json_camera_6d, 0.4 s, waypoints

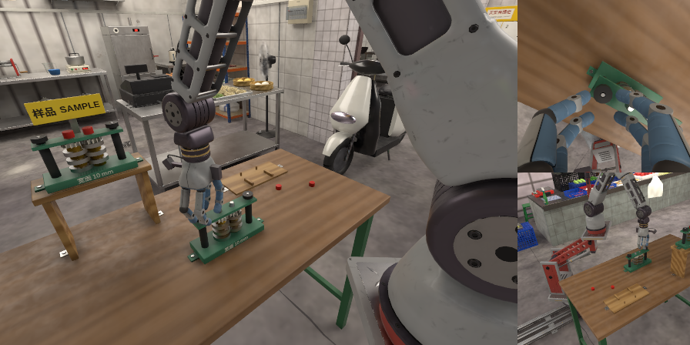R -129 97 616, 2 87 48, 32 -47 82, 35, tips 18 -26 146, 18 25 146, -18 23 146, -18 -23 146. Base. Camera 516, -2 -87 -49
{"arm": {"position": [-0.129, 0.097, 0.616], "rotation": [-0.946, -0.136, 0.294, 0.323, -0.466, 0.824], "gripper": 0.035, "thumb": [0.018, -0.026, 0.146], "index": [0.018, 0.025, 0.146], "middle": [-0.018, 0.023, 0.146], "ring": [-0.018, -0.023, 0.146]}, "base": [0.000, 0.000, 0.000]}

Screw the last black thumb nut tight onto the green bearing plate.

{"arm": {"position": [-0.131, 0.090, 0.628], "rotation": [-0.840, 0.283, -0.463, -0.543, -0.401, 0.738], "gripper": 0.035, "thumb": [0.018, -0.026, 0.146], "index": [0.018, 0.025, 0.146], "middle": [-0.018, 0.025, 0.146], "ring": [-0.018, -0.025, 0.147]}, "base": [0.000, 0.000, 0.000]}
